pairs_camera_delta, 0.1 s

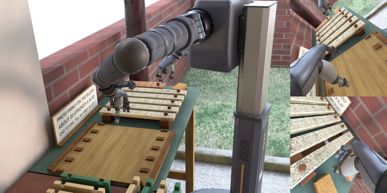R 114 -88 1745, 5 92 39, -99 9 -8, 23, tips 15 28 124, 24 66 125, 7 66 125, -10 40 66, -22 39 60. L -95 74 1294, 5 92 40, -29 39 -87, 90, tips 15 6 124, 24 -99 126, 7 -99 125, -10 -40 66, -21 -39 60. Base. Camera 691, -5 -92 -39

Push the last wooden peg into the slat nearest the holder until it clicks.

R: position x=-17 y=-9 z=+27 rotation rx=+0.5 ry=+8.3 rz=+3.5 grip=+1 thumb thumb_x=+0 thumb_y=-1 thumb_z=+0 index index_x=+0 index_y=+0 index_z=+0 middle middle_x=+0 middle_y=+0 middle_z=+0 ring ring_x=+0 ring_y=+0 ring_z=+0 little little_x=+0 little_y=+0 little_z=-1 | L: position x=+0 y=+0 z=+0 grip=-1 thumb thumb_x=+0 thumb_y=+0 thumb_z=+0 index index_x=+0 index_y=+0 index_z=+0 middle middle_x=+0 middle_y=+0 middle_z=+0 ring ring_x=+0 ring_y=+0 ring_z=+0 little little_x=+0 little_y=+0 little_z=-1
